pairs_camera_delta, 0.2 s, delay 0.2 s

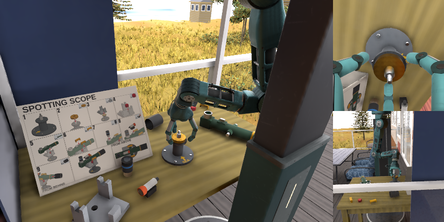R 49 103 884, -4 89 46, 30 45 -84, 76, tips 0 -48 152, 40 23 153, -39 23 153. Base. Camera 589, 4 -89 -46

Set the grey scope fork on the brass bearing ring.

position x=+1 y=-16 z=-8 grip=+7 thumb thumb_x=+0 thumb_y=-2 thumb_z=+0 index index_x=+4 index_y=+2 index_z=-1 middle middle_x=-5 middle_y=+2 middle_z=-1 | base forward=+0 left=+0 turn_left=+0.0
